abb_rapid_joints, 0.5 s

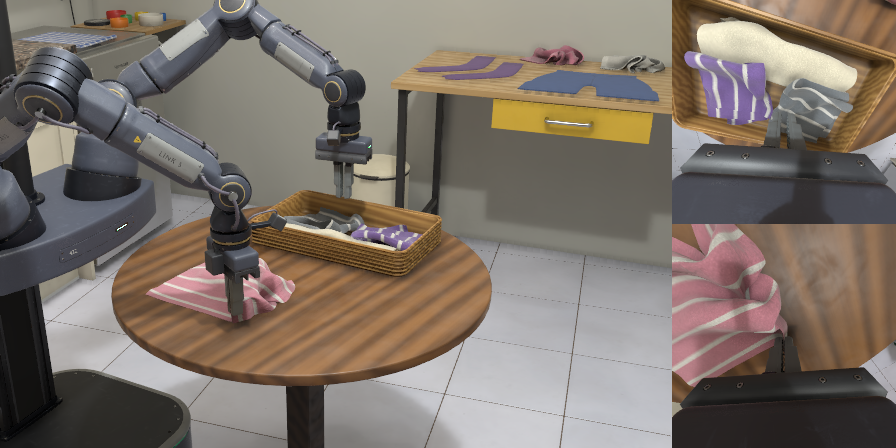R joints -4 59 16 81 -43 54 -17, 539 -70 32, 1 0 -100, 87 -50 1, 2. L joints 31 44 31 77 -45 67 -71, 546 345 109, 0 0 -100, -99 -13 0, 8. Torso joints 440. Camera 1275 -1134 731, -42 82 -39, 89 45 0
T_ROB_R: MoveAbsJ [-4.1,59.3,15.7,81.4,-42.9,53.5,-17.1], vmax, fine, tool0;
T_ROB_R: g_MoveTo 2.0;
T_ROB_L: MoveAbsJ [31.5,44.3,30.8,77.4,-45.2,66.7,-71.3], vmax, fine, tool0;
T_ROB_L: g_MoveTo 8.0;
Set_torso [440.3];

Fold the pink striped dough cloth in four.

T_ROB_R: g_MoveTo 0.0;
T_ROB_L: MoveAbsJ [28.8,39.1,29.3,87.4,-43.6,62.8,-47.1], vmax, fine, tool0;
T_ROB_L: g_MoveTo 24.9;
